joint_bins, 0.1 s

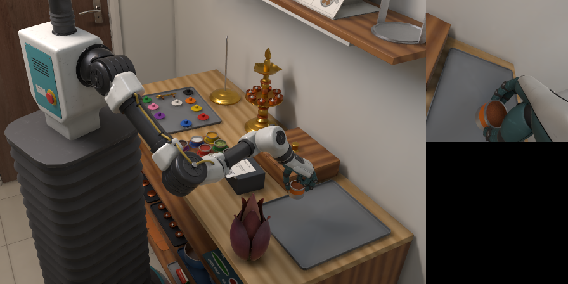R joints -8 55 95 23 -62 57, 407 -574 936, 0 0 -100, 72 -69 0, 43, tips 15 17 124, 24 74 125, 6 74 126, -10 42 56, -22 42 51. Torso joints 447. Base. Camera -687 -1195 1924, 61 56 -56, 68 -73 2

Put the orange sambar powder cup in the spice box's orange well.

128 128 129 128 127 129 75 128 128 128 128 128 128 128 128 128 128 128 128 128 128 128 128 129 136 127
